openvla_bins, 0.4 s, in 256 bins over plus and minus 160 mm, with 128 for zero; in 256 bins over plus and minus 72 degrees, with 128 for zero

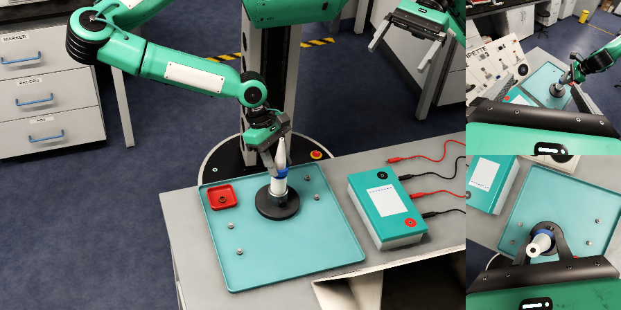R 113 26 1410, 35 84 42, -68 53 -51, 41. L 356 -215 1264, -56 82 -10, -75 -46 48, 110. Camera 1191, 0 -69 -73

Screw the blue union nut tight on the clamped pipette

129 128 128 128 181 184 73 128 128 128 128 128 128 255
